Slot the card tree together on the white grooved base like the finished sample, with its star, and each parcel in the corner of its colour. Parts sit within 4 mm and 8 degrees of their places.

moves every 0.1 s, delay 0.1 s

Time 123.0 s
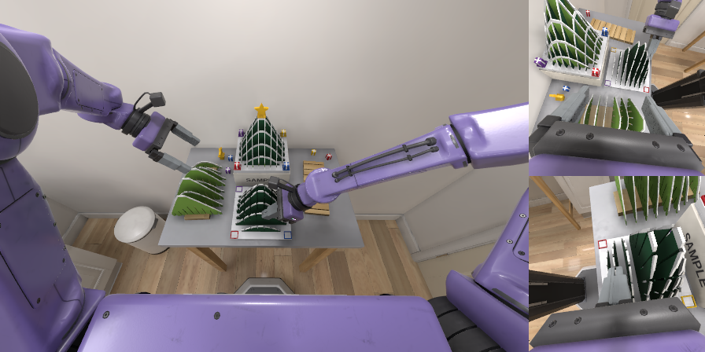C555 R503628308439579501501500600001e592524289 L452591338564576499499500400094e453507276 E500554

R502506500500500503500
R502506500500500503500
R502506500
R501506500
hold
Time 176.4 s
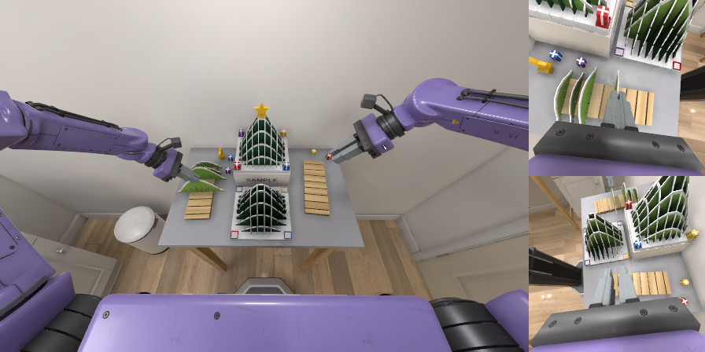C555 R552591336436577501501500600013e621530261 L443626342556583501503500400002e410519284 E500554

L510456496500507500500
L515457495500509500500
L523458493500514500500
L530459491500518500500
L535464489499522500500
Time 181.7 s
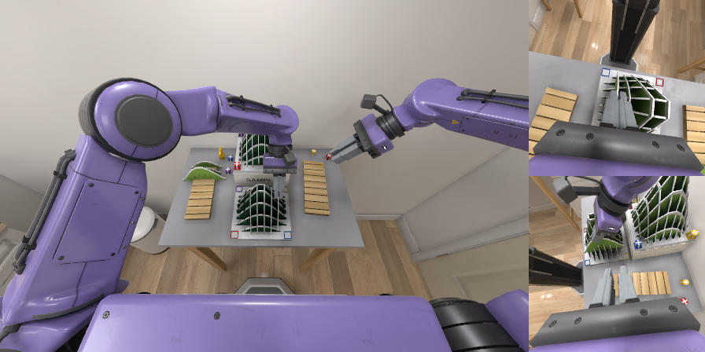C555 R552591336436576501501500600013e621530261 L514619320499583444400499502012e461533300 E500554

hold
L500497500
L501491500
L502488500
L504489500
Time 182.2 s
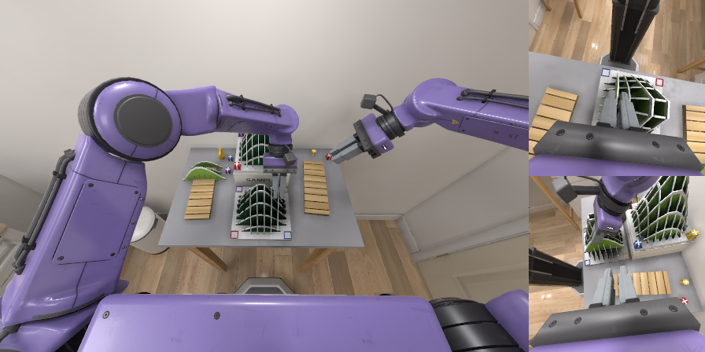C555 R552591336436576501501500600013e621530261 L514617320498583444400499502010e461532299 E500554

L505494500
L506498500
L505503500
L503508499
L501513499
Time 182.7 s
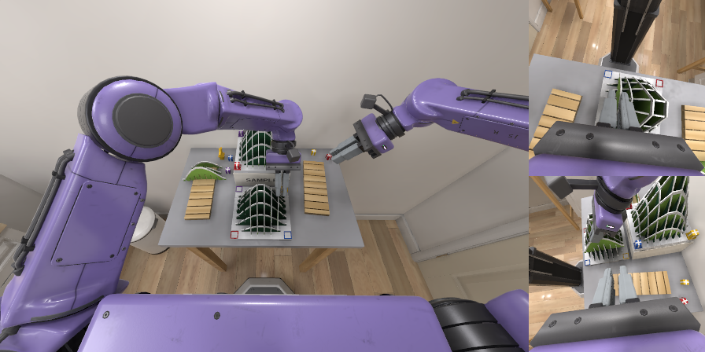C555 R552591336436576501501500600013e621530261 L516616320498583444400499502010e462532299 E500554

L500515500
L500517500
L500517500e499510506
L500516500e497511507
L500514499e495511508
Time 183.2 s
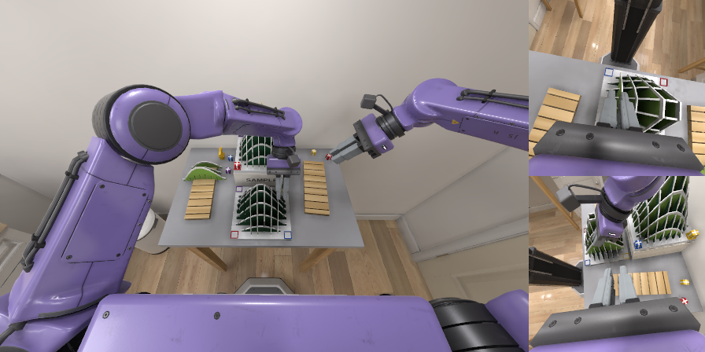C555 R552591336436577501501500600013e621530261 L516622320498583444400499502010e462536302 E500554

L499510500
hold
hold
hold
hold
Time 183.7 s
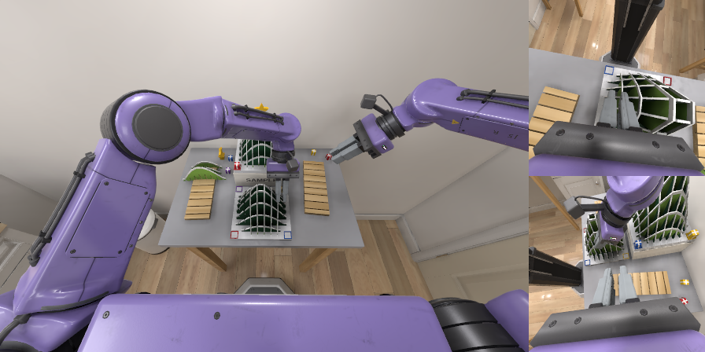C555 R552591336436576501501500600013e621530261 L516625320499583444400499501010e461538303 E500554

L499489500
L499475500
L498462501500498500500
L495458502500496500500
L489459505500493500500
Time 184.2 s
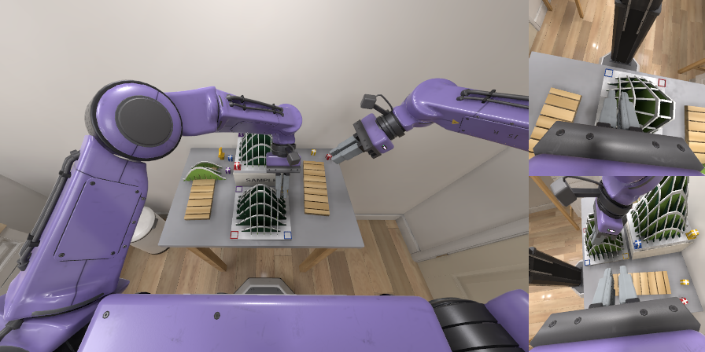C555 R552591336436576501501500600013e621530261 L515614320500583444400499499010e459532300 E500554

L483462507499490500504
L475470512499484500500
L469478515499480500500
L464489517500478500500
L463497517500477500500
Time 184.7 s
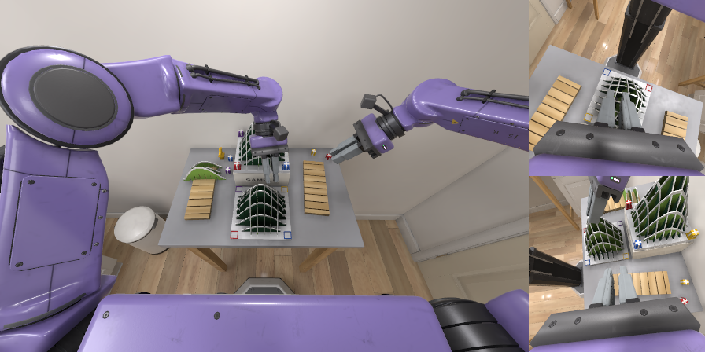C555 R552591336436576501501500600013e621530261 L505602325513583445403499476014e447524297 E500554

L463504517500477500500
L464508517500477500500
L464510518500477500500e468499496
L464511518500477500500
L463511519500477500500
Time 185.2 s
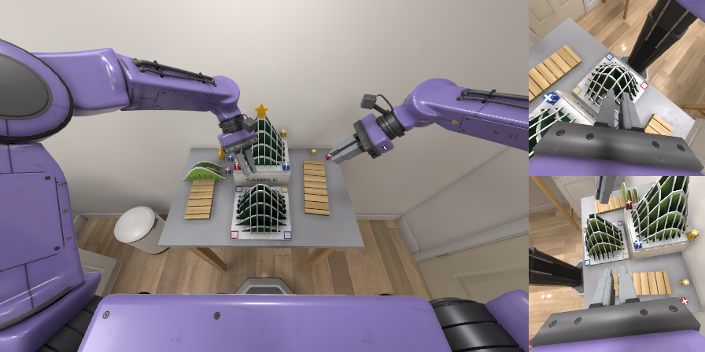C555 R552591336436576501501500600013e621530261 L489605333532583453417500444014e433521295 E500554

L463511519500477500500
L463511519500477501500
L463511519500477501500
L463511519500477501500
L462511519501477500500
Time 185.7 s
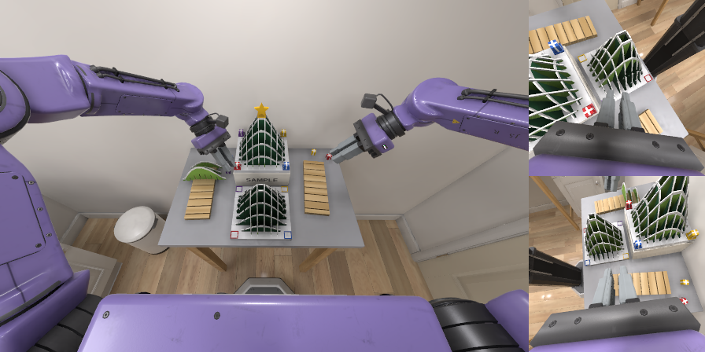C555 R552591336436576501501500600013e621530261 L475609341544583465439499421014e424521293 E500554

L462511520501477500500
L462511519500477500500
L462511519500477500500
L462511520500477500500
L462511520501477501500
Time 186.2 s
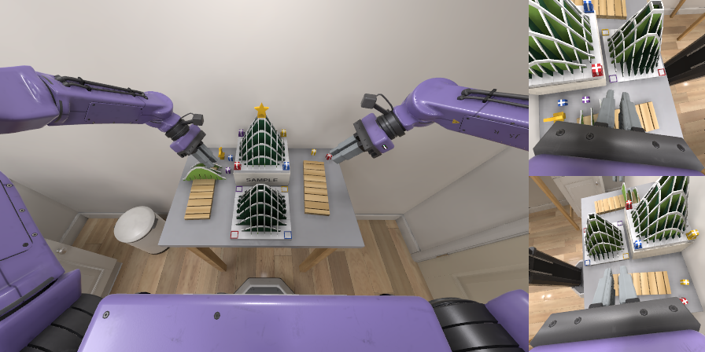C555 R552591336436576501501500600013e621530261 L456614350555582485474500403014e413523289 E500554

L462510519500478501500
L466509517500480501500
L472507514500484500500
L483505509501490500500
L492502504
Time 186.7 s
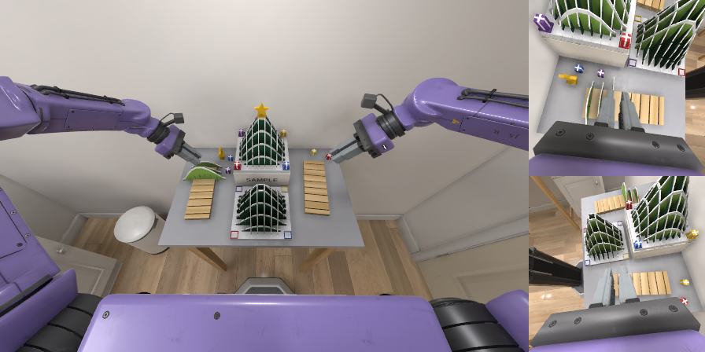C555 R552591336436577501501500600013e621530261 L443618357556583500501500400014e409525288 E500554

hold
L500500500
hold
hold
hold
L501510500499500500500
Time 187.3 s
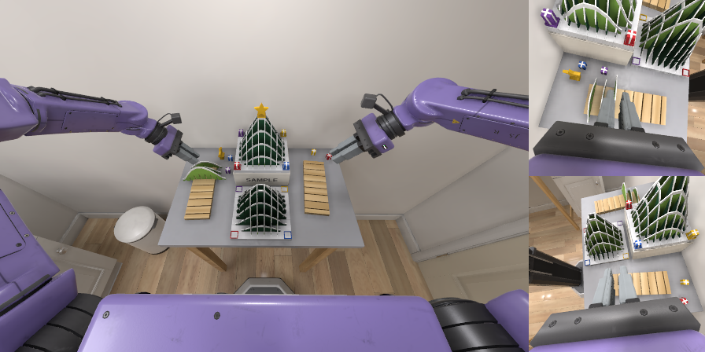C555 R552591336436577501501500600013e621530261 L442618358556583501502500400014e408525288 E500554

L501519499
L501525499
L500523500
L500519500
L500514500
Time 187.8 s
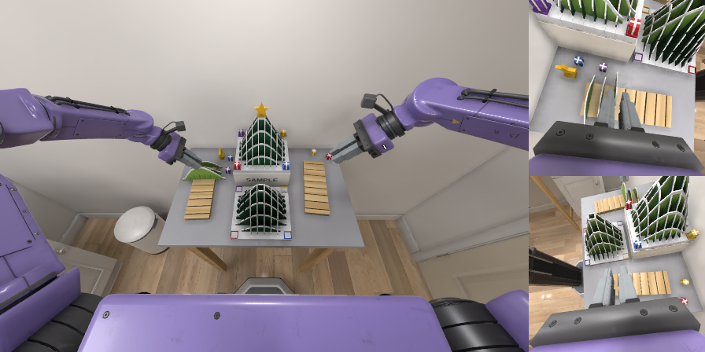C555 R552591336436577501501500600013e621530261 L443627357556583500502499400014e408529291 E500554

L500509500
hold
hold
hold
L500500500500499500487
hold
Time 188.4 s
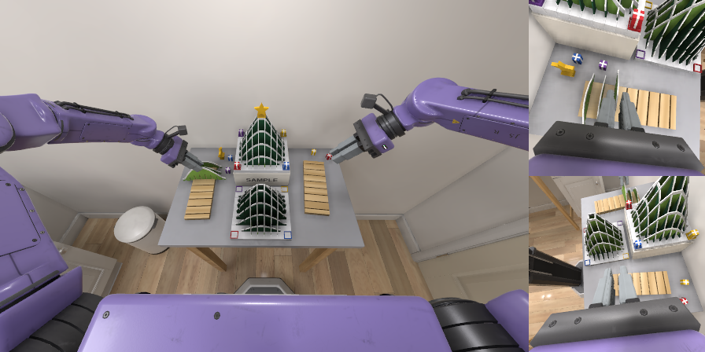C555 R552591336436576501501500600013e621530261 L442629358556583501502499400014e408530292 E500554

hold
hold
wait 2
L500489499500501500500
L502479498500503500500
L509473493500508500500
